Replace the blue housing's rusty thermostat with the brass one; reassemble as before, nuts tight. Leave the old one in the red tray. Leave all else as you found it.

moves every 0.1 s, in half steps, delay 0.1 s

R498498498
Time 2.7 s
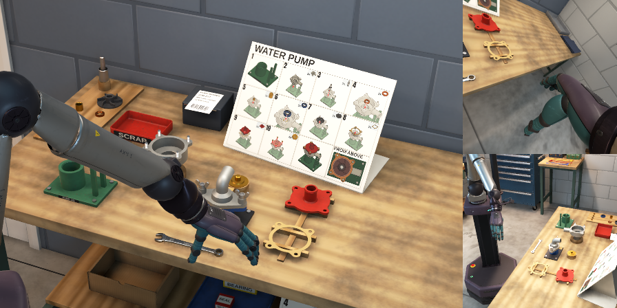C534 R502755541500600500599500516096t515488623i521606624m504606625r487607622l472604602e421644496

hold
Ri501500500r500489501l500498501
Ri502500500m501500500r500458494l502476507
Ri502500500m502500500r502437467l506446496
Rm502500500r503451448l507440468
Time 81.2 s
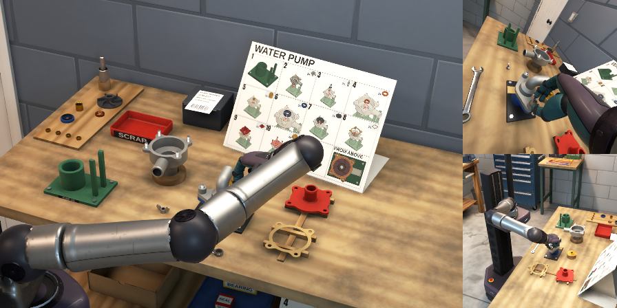C534 R515772619476597511435476572015t517532625i523563625m506561625r490541563l478540557e487735533

R496488498496514498500r500500501e498492484
R496476498486544494500
R496466498480564494500
R496466498478574494500
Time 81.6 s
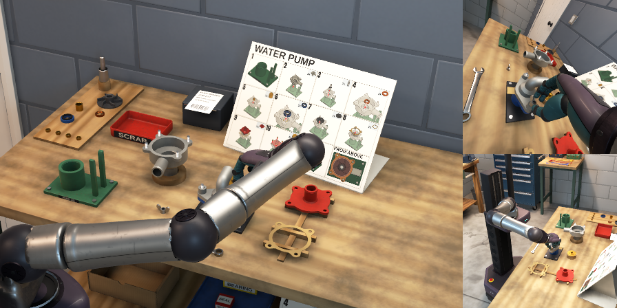C534 R515770619479597509446481582014t516532625i523562625m506561625r490541564l479540558e486731528

R496474498482578492500t499500500m500501500r500500502l500500501
R496484496484578488500
R494488496484578486500l500500501e440404448
R494492496484582488500
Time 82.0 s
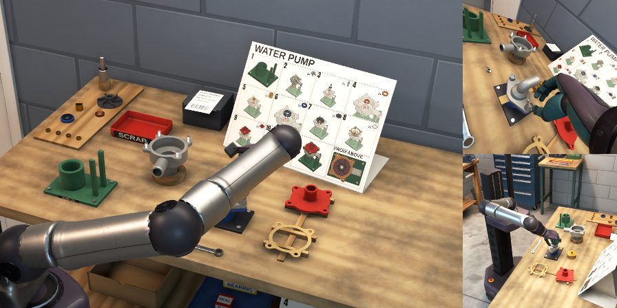C534 R515766619488599506486493599015t515532625i523562625m506562625r490541566l478540559e477717517

R494494498484600492500
R494498496486618494500
R494498496488632500500
R496498494490636504500l501499501
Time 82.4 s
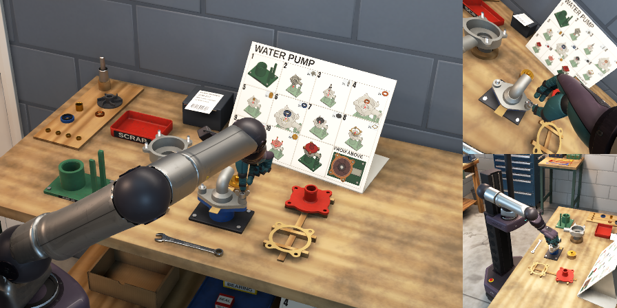C534 R514766618493600501544502590015t515532625i523562625m506562625r490541566l478540559e461693521

R498494496496612506500
R500490496500570502500
hold
hold
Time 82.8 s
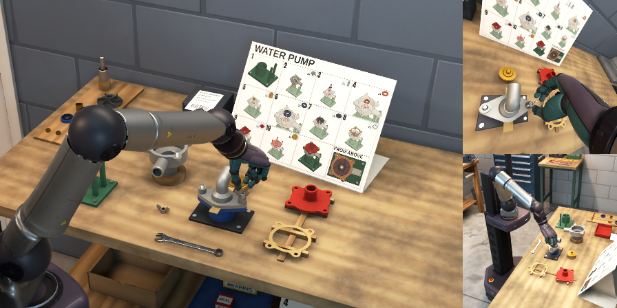C534 R514766618491600503581505559015t515532625i523562625m506562625r490541566l479539560e445679535

hold
hold
R498500498496544510500e482490538
R498500496494588518500
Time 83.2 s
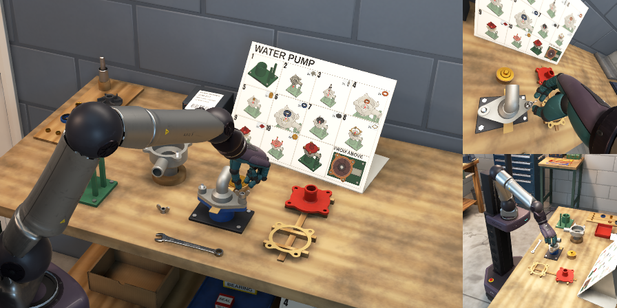C534 R514766618490599503584506554015t515532625i523562625m506562625r490541566l479539560e445679536

R496498498490626520500
R496494498484642516500e487502608
R496494500478650510500
R496494500474654508500
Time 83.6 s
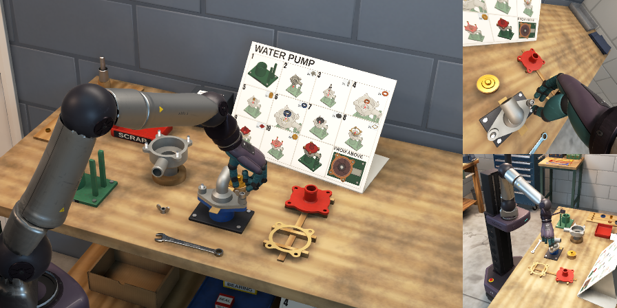C534 R513766618482598507597519485015t515532625i523562625m506562625r490541566l479539560e442678552

R494496502472656502500e545558620
R492496502472656496500
R490496502476622494500
R492498502484574494500
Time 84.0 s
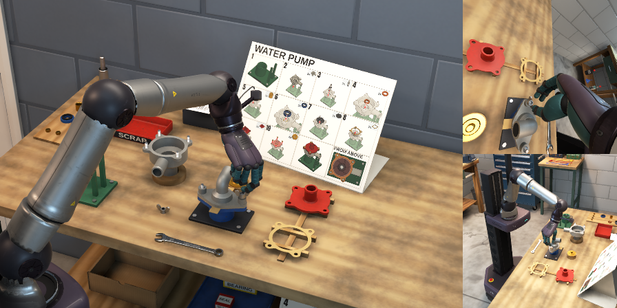C534 R513766618488599506553512416015t515532625i523562625m506562625r490541566l479539560e449687571

hold
hold
hold
hold
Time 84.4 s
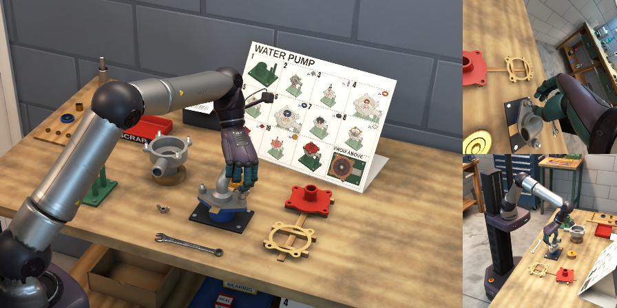C534 R513766618490599504541508409015t515532625i523562625m506562625r490541566l479539560e450690574

R500520498500502502500
R500540496502494502500
R502544494508454506500e500486468
R504532494518406506500e484458430
R504512492522368504500e465440398
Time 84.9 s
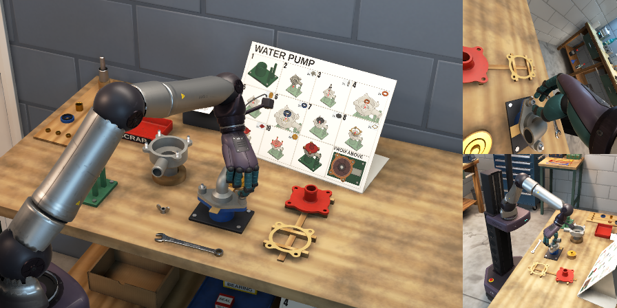C534 R513771618487599505551511415015t515532625i523562625m506562625r490541566l479539560e450688570

R502502494524350498500e457438386
R502500496524344492500
R502500498524344488500
R502498498520348482500e501486382
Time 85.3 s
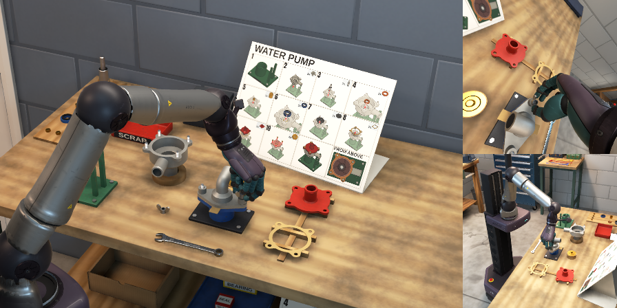C534 R514772618482598506596518480016t516531625i523562625m506562625r490541566l479539560e444679552

R500498500516352476500i501499500
R500498502514358476500
R500496502512362480500t498502499e599582351
R502494502512366486500i500498500
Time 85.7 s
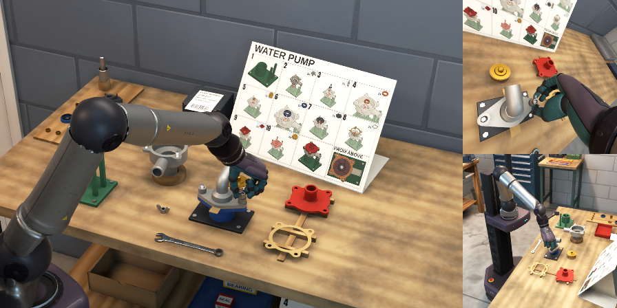C534 R514773618490599501581508558016t515531625i524563625m506562625r490541566l479539560e452683532

R504492502514366492500t500501500
R504492500516368498500t501500500
R504494500520382502500
R504496498520400508500i499498500e590654490
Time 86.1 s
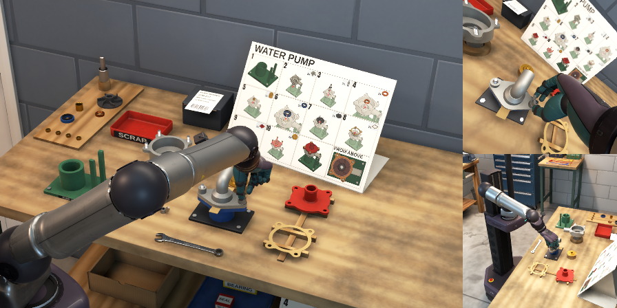C534 R515772619493600501521500598016t516531625i524563626m506562625r490541566l479539560e472709515

R502498498520414512500t499501500
R502500500518420514500
R500500500518420512500t498502500
R498500502520422508500t497502499i500497499
